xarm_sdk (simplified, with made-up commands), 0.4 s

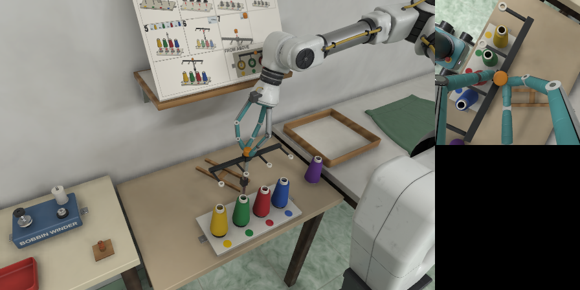R 460 17 257, -7 33 -94, 100 -1 -8, 11, tips 0 -29 199, 3 1 198, -3 1 198. Camera -61 409 787, 68 -38 -63, -48 -88 2
arm.set_servo_cartesian([459.9, 16.8, 256.8, -175.2, -19.0, 87.9])
arm.set_gripper_position(53)
arm.move_thumb(0.0, -29.1, 199.1)
arm.move_index(2.8, 1.2, 197.7)
arm.move_middle(-3.3, 0.8, 198.2)

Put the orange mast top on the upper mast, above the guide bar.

arm.set_servo_cartesian([460.1, 16.7, 256.7, -175.2, -19.0, 87.9])
arm.set_gripper_position(142)
arm.move_thumb(0.0, -41.0, 199.0)
arm.move_index(12.0, 6.3, 198.5)
arm.move_middle(-9.9, 5.6, 197.7)
